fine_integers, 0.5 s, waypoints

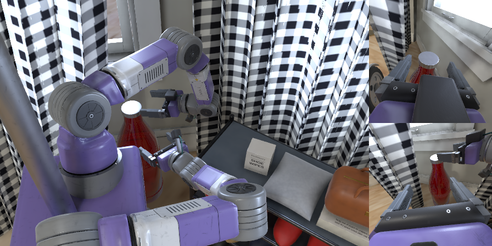R 201 310 582, -42 84 -33, 89 45 0, 94. L 197 514 578, -88 42 -22, 43 90 0, 94. Camera 176 -470 1479, 10 69 -72, 99 -16 -1
20063,31015,58163,-10335,-16860,-7410,9400,19713,51423,57809,-4003,-17586,-3193,9400

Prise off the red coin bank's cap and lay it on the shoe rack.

20082,31037,58104,-10342,-16862,-7407,9400,14438,54039,47954,-3156,-17653,-2514,9400
